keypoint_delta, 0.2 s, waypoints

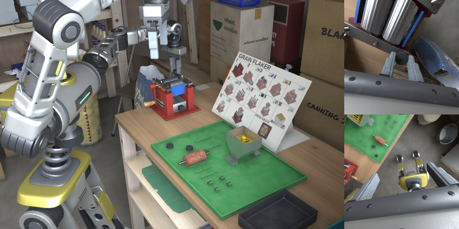R -50 311 968, 0 100 0, -18 0 -98, 110. L -13 653 1661, 0 100 0, -70 0 71, 28. Base. Camera 817, -2 48 88, 100 5 0

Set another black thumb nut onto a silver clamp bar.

R500499501 L500502499491499505505499490 B500500500
